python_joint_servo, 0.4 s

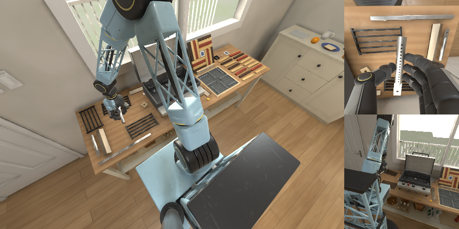R joints 9 33 29 122 -24 28 -45, 590 165 213, 2 8 -100, 14 99 8, 17, tips 0 -26 175, 30 15 178, 0 14 178, -30 13 178. Torso joints 598. Base. Camera -5 162 954, 42 -32 -85, -60 -80 0
arm.servo_j([0.153, 0.568, 0.503, 2.126, -0.411, 0.496, -0.789])
arm.gripper.move(0.017)
arm.move_thumb(0.000, -0.026, 0.175)
arm.move_index(0.030, 0.015, 0.178)
arm.move_middle(0.000, 0.014, 0.178)
arm.move_ring(-0.030, 0.013, 0.178)
torso.move(0.598)
base.move(0.000, 0.000, 0.000)

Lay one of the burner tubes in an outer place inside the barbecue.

arm.servo_j([0.407, 0.563, 0.569, 2.129, -0.384, 0.526, -1.035])
arm.gripper.move(0.002)
arm.move_thumb(0.000, -0.013, 0.171)
arm.move_index(0.030, 0.010, 0.176)
arm.move_middle(0.000, 0.008, 0.175)
arm.move_ring(-0.030, 0.006, 0.176)
